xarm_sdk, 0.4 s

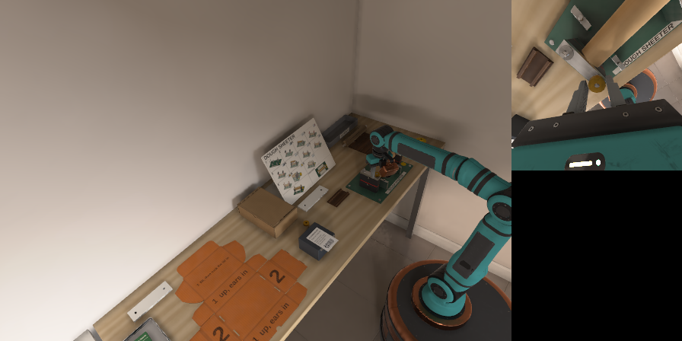R 455 -261 126, 0 0 -100, -77 -64 0, 33. Base. Camera 349 1047 1269, 39 -66 -64, -90 -41 -13
arm.set_servo_cartesian([454.6, -261.1, 126.1, -179.9, -0.2, -50.4])
arm.set_gripper_position(257)
base.move(0.0, 0.0, 0.0)

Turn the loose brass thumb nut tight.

arm.set_servo_cartesian([454.2, -261.4, 126.0, -180.0, -0.1, -72.9])
arm.set_gripper_position(188)
